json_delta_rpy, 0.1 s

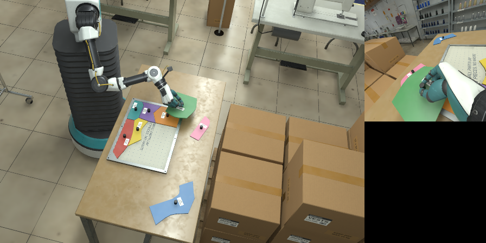R 497 -537 88, 76 -12 -64, -16 -99 -1, 3, tips 14 33 124, 16 59 126, 7 44 69, -9 40 62, -20 38 54. Base. Camera 236 -1763 1517, 14 60 -78, 99 -13 8

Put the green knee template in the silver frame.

{"arm": {"position": {"x": -10.7, "y": -9.4, "z": -0.5}, "rotation": {"roll": 0.0, "pitch": -0.2, "yaw": -5.9}, "grip": 0.00}}
